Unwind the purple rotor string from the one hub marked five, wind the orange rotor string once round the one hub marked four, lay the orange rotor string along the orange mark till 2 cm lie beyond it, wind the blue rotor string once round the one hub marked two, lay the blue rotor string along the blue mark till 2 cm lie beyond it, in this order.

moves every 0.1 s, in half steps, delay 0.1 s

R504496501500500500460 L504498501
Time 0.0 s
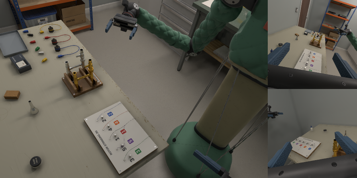C548 R496635459472507404404494527110e621691526 L545626300431509572571495570110e682682308

R504502484507504497460
R506512458520508491460
R510520433526512486460
R511524413528512486460e471490518
R512528407528512486468e457498504
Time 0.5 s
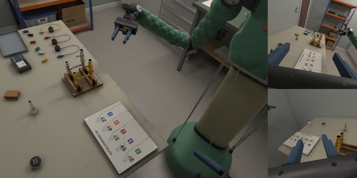C548 R497639445467526409406498534028e618688531 L545626300431509572571495570110e683682308

R512530407528514486500
R514532407528514486500
R514532407529512484500
R513534411527512484500e436532424 L504496501
R515538411528512486500e456560356
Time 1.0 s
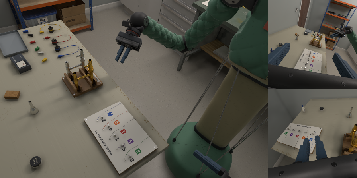C548 R499649420462553424411501545015e604691523 L544626300431509572571495570110e683682308

R515540409528512486500e475568310
R515542411528512486500e489554300
R515544413528504486500e495538311
R519546414528488490500e479516366
R518550416528478490500
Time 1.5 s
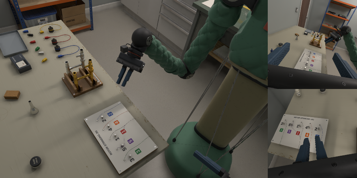C548 R502661398465573441413499550015e603703483 L545627300431509572571495570110e683682308

R516554421528474490500
R515558425527474492500
R515562427525474492500
R516564430525476492500e445488474
R516568434525476492500e445488474
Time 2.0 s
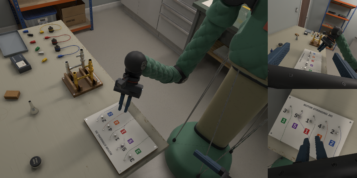C548 R507680374486590458403497525015e587702470 L545626300431509572571495570110e683682308

R512562447525474492500e447488472
R512554459525474492500e438482481
R509532479519482493500e442482498
Re468490499
hold
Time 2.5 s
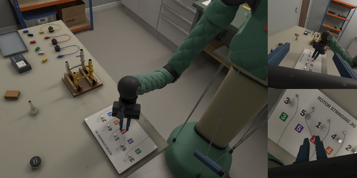C548 R509692365498597475400500507015e575698469 L545626300431509572571495570110e683682308

hold
hold
hold
hold
R502496500
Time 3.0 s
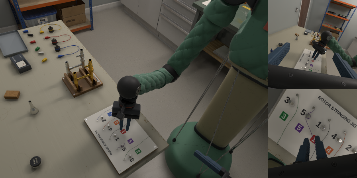C548 R509692364498597474400500507015e575698468 L545626300431509572571495570110e683682308

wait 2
R502496500
R502500500502498500500
R502504502508496501500
R502506502510496499500
R502506502512496500500
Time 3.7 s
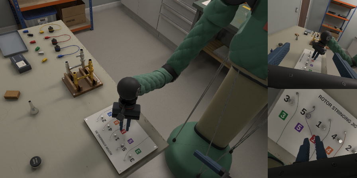C548 R509693365499598479400500505015e573698468 L545626300431509572571495570110e683682308

R501506504512496500500
R501506504512496500500
R501506504510496499500e474490496
R502506502510496499500e467488501
R504506503510496499500e458482508
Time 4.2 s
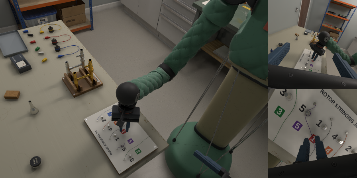C548 R509695365500599489400500501015e568696468 L545626300431509572571495570110e683682308

R502506502512496500500e445476516
R502506502512496500500e437470519
R502508502510496499500e437468519
R502506502508496499500e454476511
R502506502
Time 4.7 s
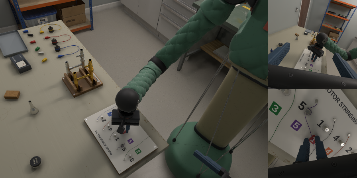C548 R509698366500600500400500497015e554689475 L545626300431509572571495570110e683682308

R504506501
R502504500
R502504500
R502506500
R502498500
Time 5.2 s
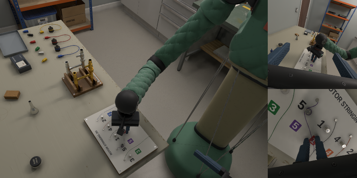C548 R509699366500600500400500497015e554689475 L545626300431509572571495570110e683682308

hold
hold
hold
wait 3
R502498502500500500485
hold
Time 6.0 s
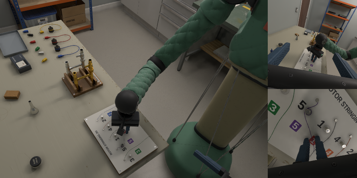C548 R509699366500600500400500497015e554689475 L545626300431509572571495570110e683682308

hold
hold
R504496501
R505486497e487494490
R509474493498502502500e477488495
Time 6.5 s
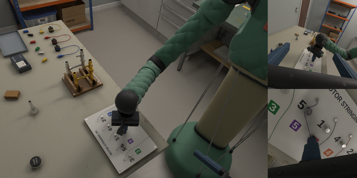C548 R509698365500600500400500497000e554689475 L545626300431509572571495570110e683682308

R516464486489506504500e490496497
R523462483481510503500e515508494
R520476489486508502500e518510490
Re505502493
hold
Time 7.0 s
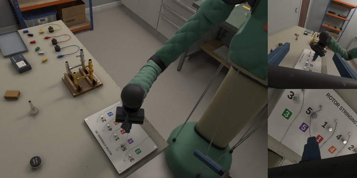C548 R513692363498600490400498503000e555689476 L545626300431509572571495570110e683682308

hold
R502496500
hold
R516490490494504501500
R537478471485510504500
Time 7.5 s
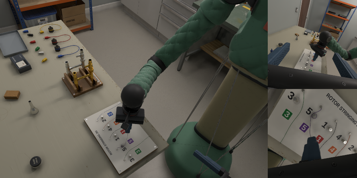C548 R513692362498599490400498503000e555689475 L545626300431509572571495570110e683682308

R541472451477514505500
R531476438475516506500e536520463
R514484433475516506500e544522450
R491486434473514506500e569530429
R472486439471514508500e589532418
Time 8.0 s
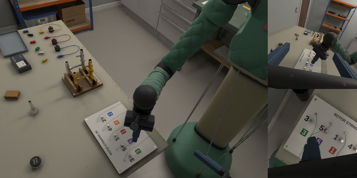C548 R519686346490594467402496518000e570697464 L545626300431509572571495570110e683682308

R455486451471516508500e591526416
R444486472471516508500e588518422
R435486490471514508500e587514428
R435488513471514508500e584510436
R441488532471516508500e588506440
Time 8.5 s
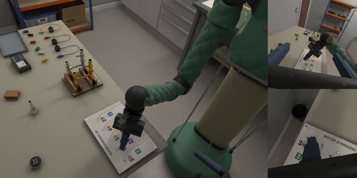C548 R504683339479581445405497532000e595702445 L545626300431509572571495570110e683682308

R455490548473516508500e578504465
R469490562475516508500e563506499
R488488569481514505500e545508525
R508486570e530508533
R523470566e514506528
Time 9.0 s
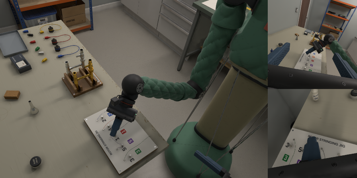C548 R498681354468568434410500544000e611704446 L545626300431509572571495570110e683682308

R530444557502500498500e498502516
R535452552504500499500e498502516
R535494554504500499500e518504531
R539536550505500497500
R549550538505500497500
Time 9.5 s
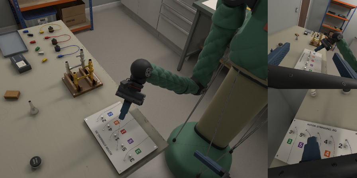C548 R507677369469571436410500544000e617705455 L545626300431509572571495570110e683682308

R559560523
R561566511504500499500e574496533
R556564502e565494528
R547554497
R531536496
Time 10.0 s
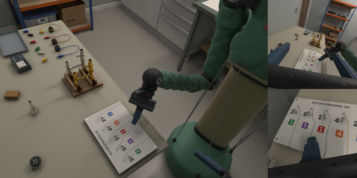C548 R522693371470573439410500544000e638704464 L545626300431509572571495570110e683682308

hold
hold
hold
hold
hold
hold
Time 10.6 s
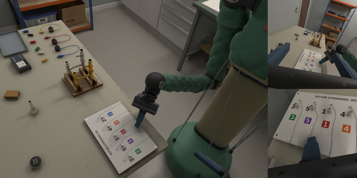C548 R523695371470573439410500544000e640703464 L545626300431509572571495570110e683682308

R499498504
R499498506
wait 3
R502498502500500500516
hold
hold
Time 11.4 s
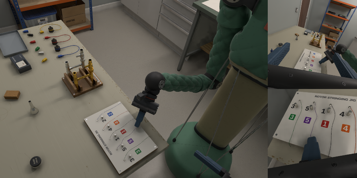C548 R523695371470573439410500544000e640703464 L545626300431509572571495570110e683682308

R500498502
R499488508500504500500
R497472518500512498500e490502497
R497470520500512498500e477504517
R498482512e467504534
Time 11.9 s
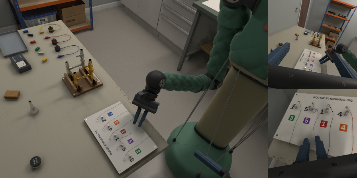C548 R523692373467573440413501549016e639704466 L545626300431509572571495570110e683682308

Re464504537
Re462504539
R502500502500500500500e462504539
R497490520500508500503e478500529
R486476553500522500500e503498510
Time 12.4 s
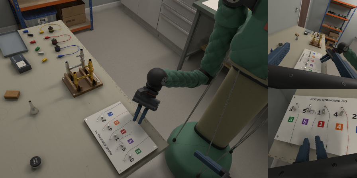C548 R523691374466574442414500550016e632704477 L545626300431509572571495570110e683682308

R479474576502530500500e523498497
R475488585502532498500e531498494
R479506578500530498500e525496510
R481520560502526500500e519496519
R488522539502518500500e515496510
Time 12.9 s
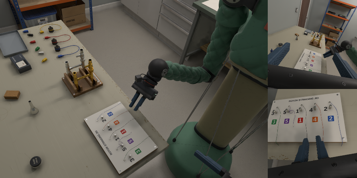C548 R517689394453575453430501571019e640703481 L545626300431509572571495570110e683682308

R495510518e505500497
Re497502493
R500498502500502500500
hold
hold
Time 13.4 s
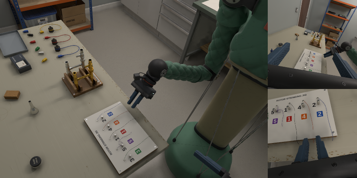C548 R516691397450575457435500576019e641702480 L545626300431509572571495570110e683682308

R504518503505500497500
R504538503507502491500e491502493
R502542502507502493500
R500532502503500496500
R498522500
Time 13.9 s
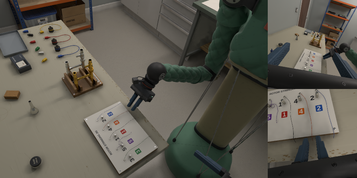C548 R516698397453578460435500576019e641702480 L545626300431509572571495570110e683682308

R496512497
R496506497
hold
hold
R500498502500500500481
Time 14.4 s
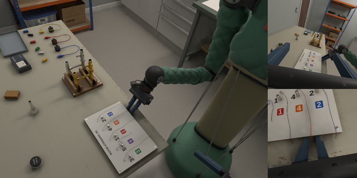C548 R515702396453579460435500576019e642702480 L545626300431509572571495570110e683682308

hold
hold
hold
R500494500500500502500
R502478500e488502496
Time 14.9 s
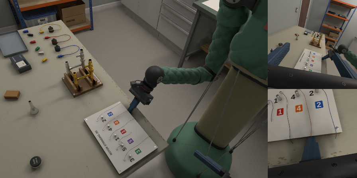C548 R515701396453579460435500576000e642702480 L545626300431509572571495570110e683682308

R505458495497498504500e483504493
R506440471493492507500e476506484
R509434451491488509500e482508457
R505454464493490507500e492506456
hold
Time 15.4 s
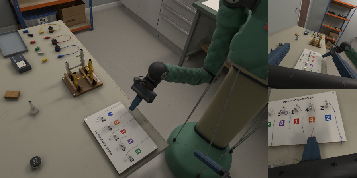C548 R516689389452574453430500572000e639703474 L545626300431509572571495570110e683682308

R500496502500500500500
R501498504
hold
hold
hold
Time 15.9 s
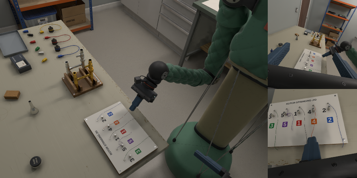C548 R516688389452574453430500572000e639703474 L545626300431509572571495570110e683682308

hold
R503482468498492502500e497502441
R501466436498486502500e485504409
R490462416498484502500e453506420
R475464411495482503500e431506431
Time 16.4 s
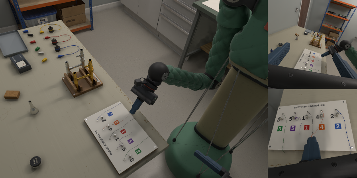C548 R516684379454573449426500567000e639704464 L545626300431509572571495570110e683682308

R459472419495482503500e430502427
R446480427493484503500e430498425
R430488437493490503500e434494424
R422494454493496505500e434492440
R416498478e430494468
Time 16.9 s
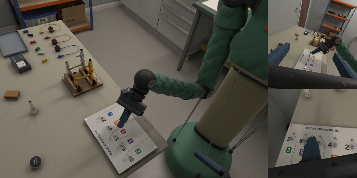C548 R499679357459569440417500556000e619703443 L545626300431509572571495570110e683682308

R411502499495500503500e425496487
R415504526495502503500e433498504
R422504549e439498519
R444504567e455500532
R462506579e470502540
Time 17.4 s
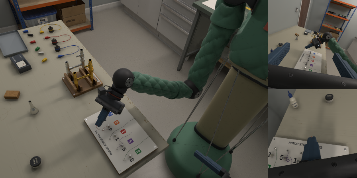C548 R480681362458566438418500557000e605703444 L545626300431509572571495570110e683682308

R485506587500500500500e489504549
R510504584502500498500e507504550
R535506578505500497500e525506548
R555506567505500497500e543506541
R570510549505504497500e560506529
